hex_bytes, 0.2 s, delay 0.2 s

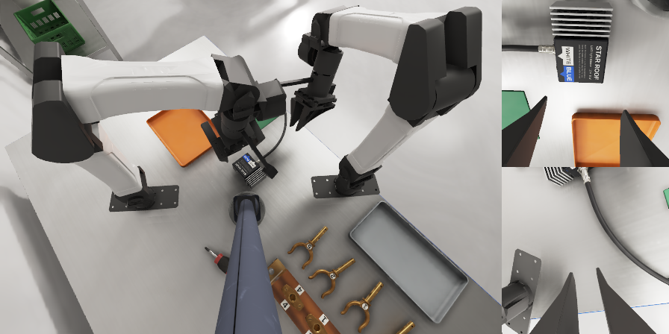R 126 517 330, -12 89 -43, -51 32 80, 23. L -30 519 243, -14 97 19, -87 -2 -50, 75. Camera 619, 0 93 37, 100 0 0

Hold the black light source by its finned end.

85882B8C18AF89C8A7B138FA7D38467D38277CB000
